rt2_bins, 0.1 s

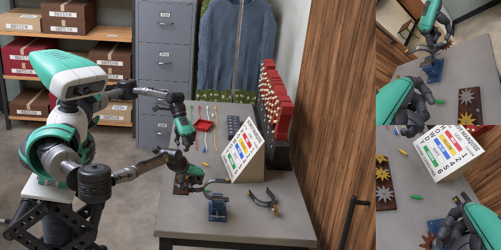R 514 -116 111, 5 3 -100, 73 68 6, 3, tips 19 33 106, 19 59 108, 7 43 63, -10 42 57, -22 41 51. L 481 124 150, 1 -3 -100, -45 89 -3, 30, tips 16 -16 107, 16 -78 107, 6 -44 75, -10 -40 66, -22 -39 60. Base. Camera 438 -1522 1033, 4 91 -42, 100 -2 5

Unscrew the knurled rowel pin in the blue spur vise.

0 128 128 128 128 128 158 255 128 128 128 128 128 128 128 128 128 128 128 128 128 128 128 128 128 128 128 128 128 175 128 128 128 128 128 128 128 128 128 128 128 128 128 128 128 128 128 128
